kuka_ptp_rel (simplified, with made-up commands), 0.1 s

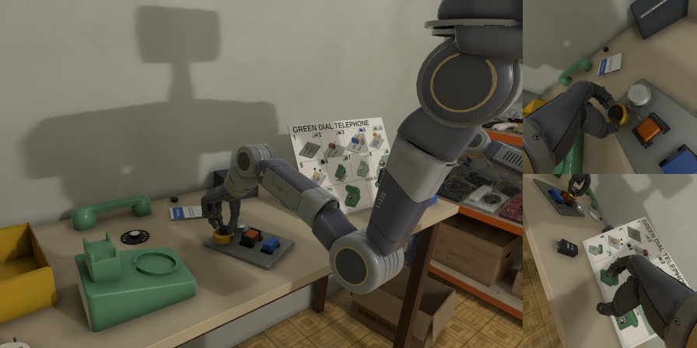R joints -41 -27 51 120 50 -54 -51, 401 -220 113, 36 -1 -93, 74 61 28, 63, tips 14 7 125, 24 85 125, 6 86 126, -9 40 66, -21 39 59. L joints 14 21 -10 83 -1 -66 7, 567 259 53, 0 0 -100, -98 -18 0, 30, tips 15 -24 124, 24 -69 125, 6 -70 125, -10 -40 66, -21 -39 59. Torso joints 641. Base. Camera -121 680 489, 74 -58 -34, -60 -80 5

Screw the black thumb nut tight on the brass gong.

R: GRIP(63.4)
L: PTP_REL {A1 0.02, A2 0.00, A3 0.00, A4 -0.05, A5 0.01, A6 0.06, A7 -0.02}
L: GRIP(29.1)
L: SET_thumb({thumb_x 0.6, thumb_y -2.5, thumb_z 0.0})
L: SET_index({index_x 0.0, index_y 1.2, index_z 0.0})
L: SET_middle({middle_x 0.0, middle_y 2.0, middle_z 0.0})
